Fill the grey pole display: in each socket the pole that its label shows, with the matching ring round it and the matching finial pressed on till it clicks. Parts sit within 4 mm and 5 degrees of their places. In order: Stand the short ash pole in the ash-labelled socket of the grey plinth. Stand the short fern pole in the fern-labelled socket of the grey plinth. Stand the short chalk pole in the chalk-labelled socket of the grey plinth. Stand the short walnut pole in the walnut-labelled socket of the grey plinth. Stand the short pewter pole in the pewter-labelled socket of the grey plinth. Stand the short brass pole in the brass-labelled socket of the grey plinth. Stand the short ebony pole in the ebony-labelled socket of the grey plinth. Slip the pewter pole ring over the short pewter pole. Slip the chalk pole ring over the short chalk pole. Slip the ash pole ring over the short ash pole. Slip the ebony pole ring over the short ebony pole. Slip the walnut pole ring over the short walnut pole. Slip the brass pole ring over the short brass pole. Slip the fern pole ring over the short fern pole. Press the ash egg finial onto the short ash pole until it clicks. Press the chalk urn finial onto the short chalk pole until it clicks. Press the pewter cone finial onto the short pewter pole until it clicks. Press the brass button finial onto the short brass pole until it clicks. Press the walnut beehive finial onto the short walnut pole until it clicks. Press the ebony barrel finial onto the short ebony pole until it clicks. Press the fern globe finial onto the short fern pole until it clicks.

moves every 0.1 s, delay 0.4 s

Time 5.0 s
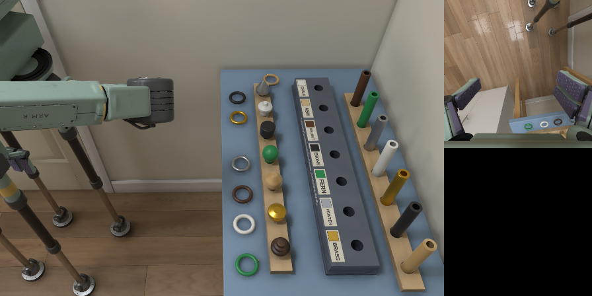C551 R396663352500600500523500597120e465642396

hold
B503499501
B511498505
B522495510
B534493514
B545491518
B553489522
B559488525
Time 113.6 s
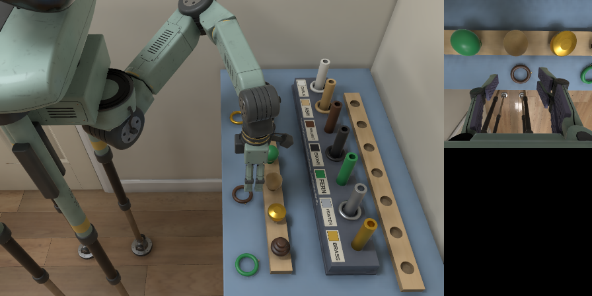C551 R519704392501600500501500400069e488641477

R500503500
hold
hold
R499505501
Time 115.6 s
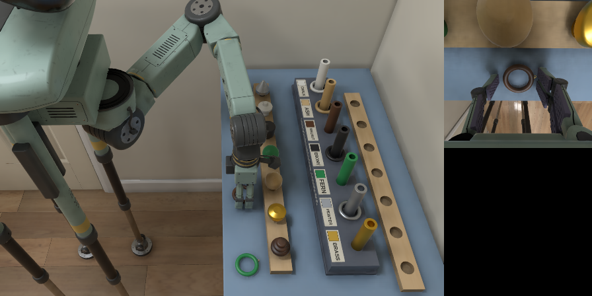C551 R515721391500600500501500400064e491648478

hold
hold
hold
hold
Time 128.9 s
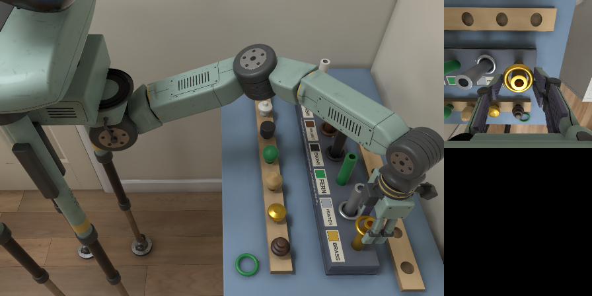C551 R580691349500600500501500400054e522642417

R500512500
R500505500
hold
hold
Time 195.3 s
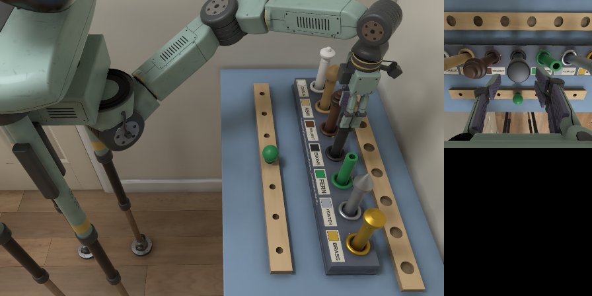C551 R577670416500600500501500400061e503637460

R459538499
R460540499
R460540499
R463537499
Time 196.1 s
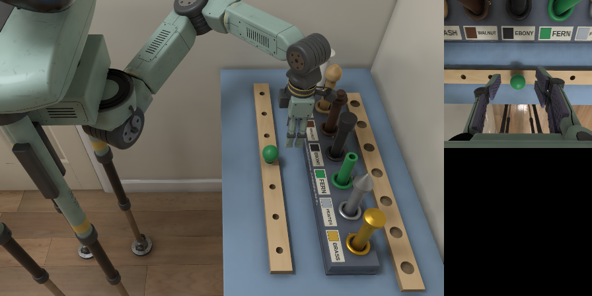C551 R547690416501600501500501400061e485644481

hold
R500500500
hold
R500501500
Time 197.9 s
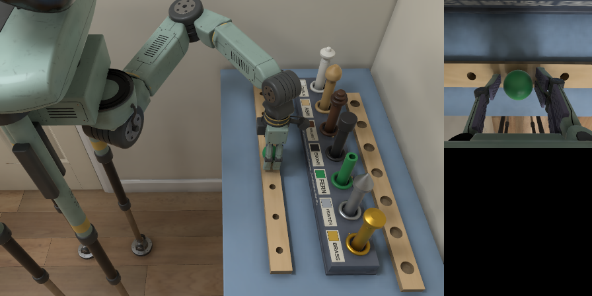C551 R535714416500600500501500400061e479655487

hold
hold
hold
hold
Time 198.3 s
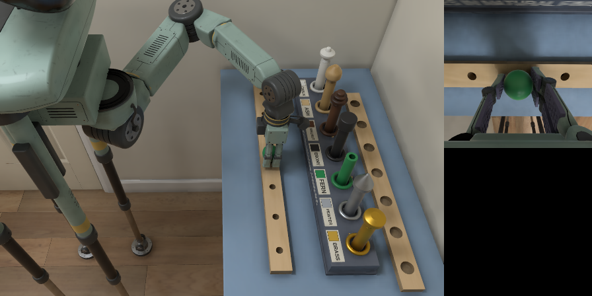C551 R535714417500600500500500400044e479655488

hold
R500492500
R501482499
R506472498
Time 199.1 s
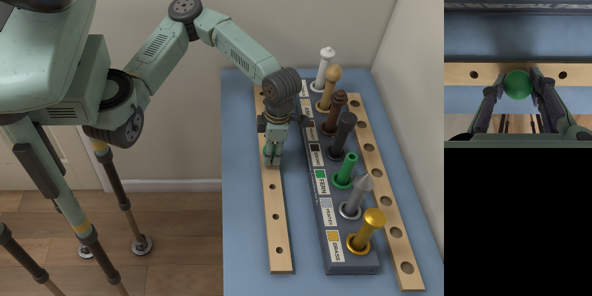C551 R535711417500600500501500400042e479653487

R544470483
R539472484
R534474483
R531475480
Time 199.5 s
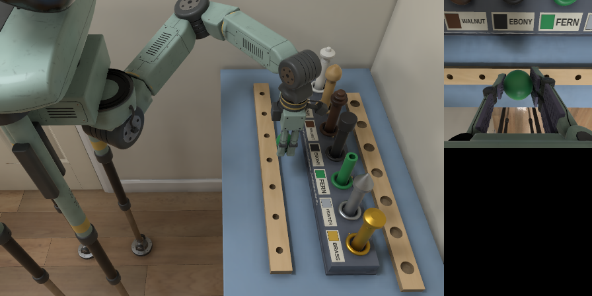C551 R545697413499600500501500400042e487648481

R531475476
R532477476
R531480478
R524490485
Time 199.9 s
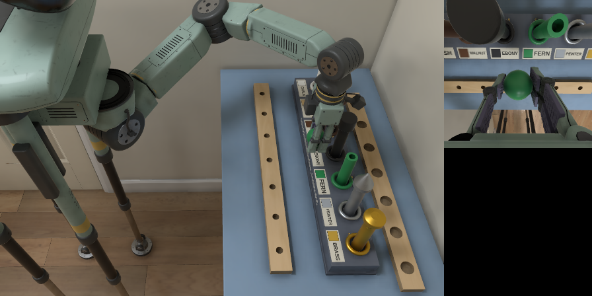C551 R561685406499600500500500400042e498642468

R514501491
R506504497
R502502499
hold
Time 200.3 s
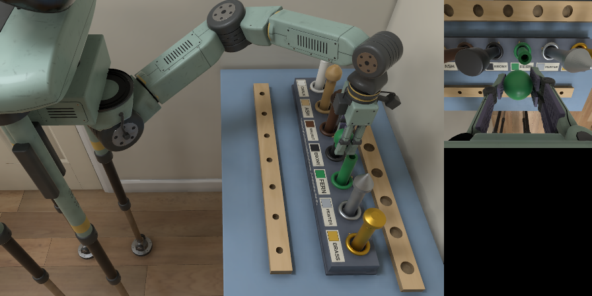C551 R574675396499600500500500400042e508638453

hold
R502501501
R504502501
R505502500
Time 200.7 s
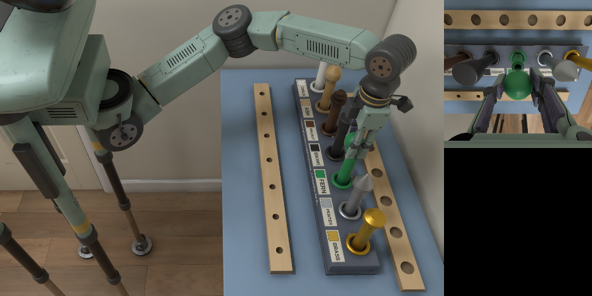C551 R578675394500600500500500400042e510638449

R505502500
R504503500
R503504500
R501505500
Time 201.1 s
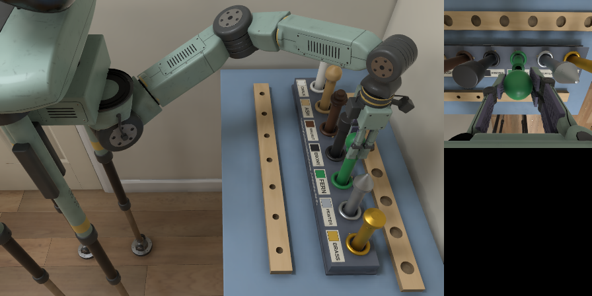C551 R579676394500600500501500400042e511638449

R500506500
R500506500
R500506500
R500506500
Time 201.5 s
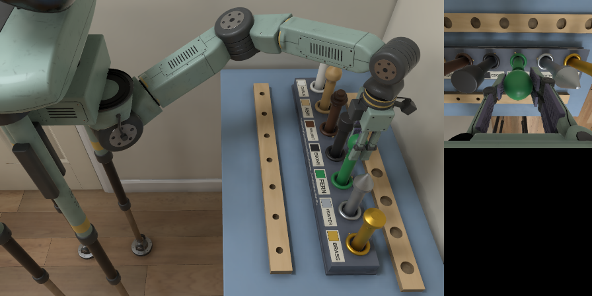C551 R580677394500600500501500400042e511639448

R500506500
R500506500
R500506500
R500506500
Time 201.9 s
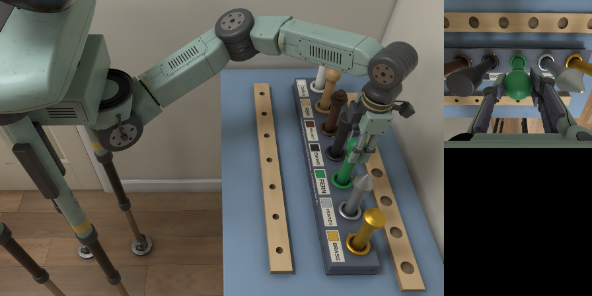C551 R580680394500600500501500400042e512640449

R500509500
R501511500
R501513501
R501513501
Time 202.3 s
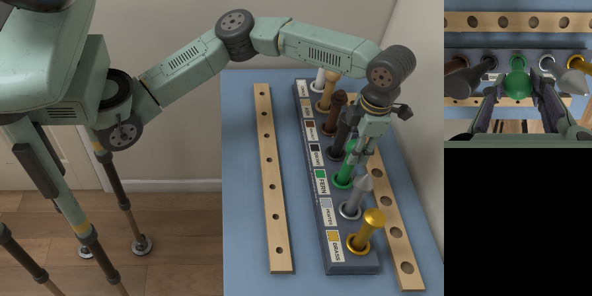C551 R580681394500600500500500400042e512641449

hold
hold
R501506500500500501519
R501501500
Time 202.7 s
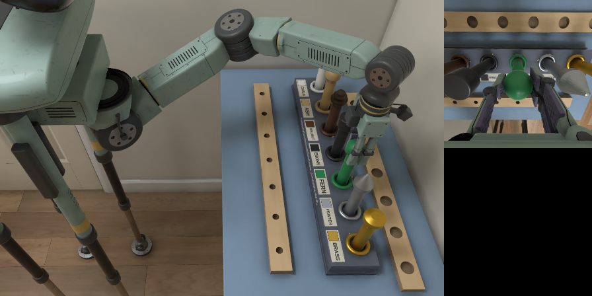C551 R580682394501600500500500400042e512641449

R501499500
hold
hold
hold
hold
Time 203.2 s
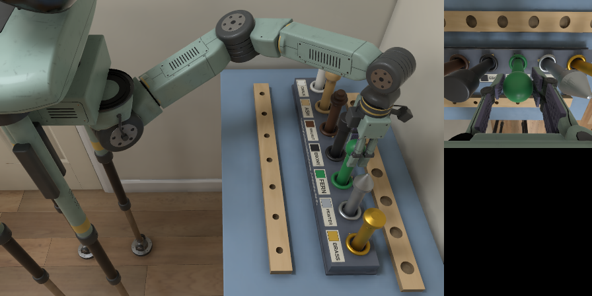C551 R580682394500600500500500400051e512641449

R500499500
R500498500
R500493500
R499485500
R496472500
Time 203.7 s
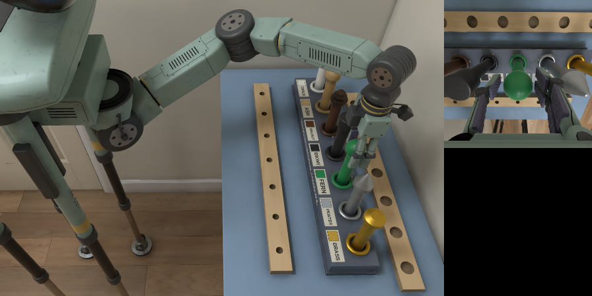C551 R580682394500600500500500400061e512641449

R492461500
R486457500
R479461500500500500529
R470471500
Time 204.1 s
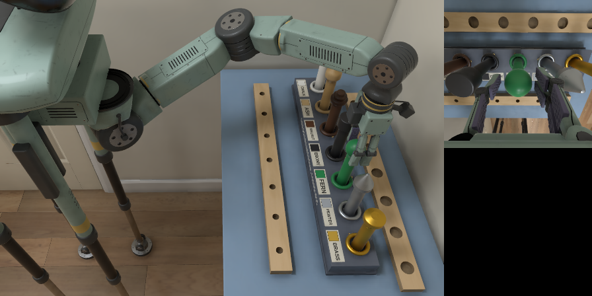C551 R580679394500600500501500400061e511639449

R463481500
R457492500
R452500499
R455505500
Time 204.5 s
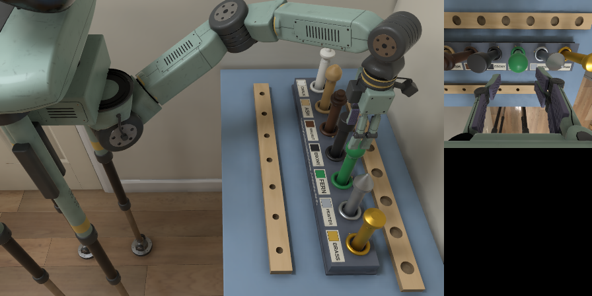C551 R575662394500600500500500400061e508631447

R460508500
R474510500e491505514
R485510499e497507509
hold
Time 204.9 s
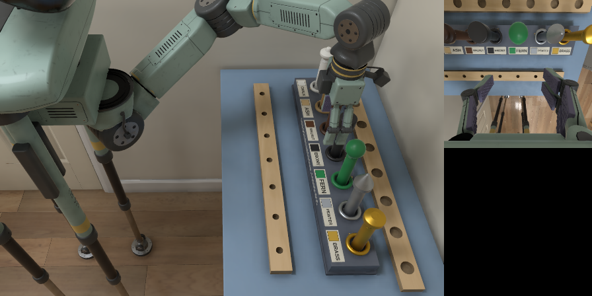C551 R558658394501600500500500400090e500627457

R499502500
hold
hold
R500501500
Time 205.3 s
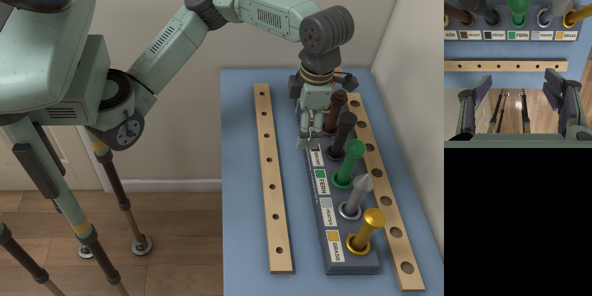C551 R546661394501600500500500400090e495628463

hold
hold
hold
hold
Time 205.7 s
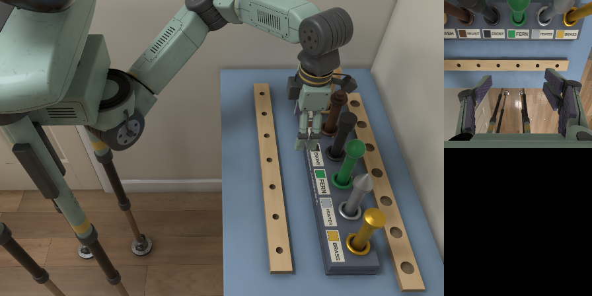C551 R545661394500600500500500400090e495629464

hold
hold
hold
hold
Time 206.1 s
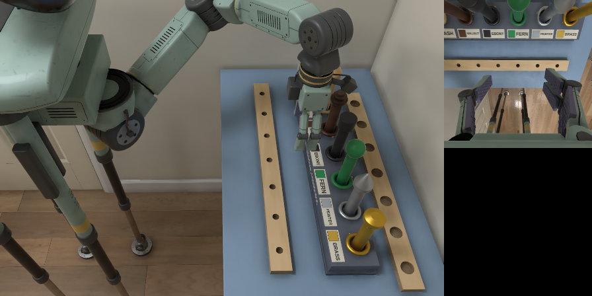C551 R545662394500600500500500400090e495629464

hold
hold
hold
hold
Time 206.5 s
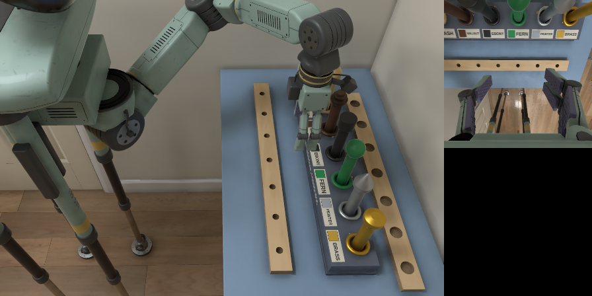C551 R545662394500600500500500400090e495629464

done
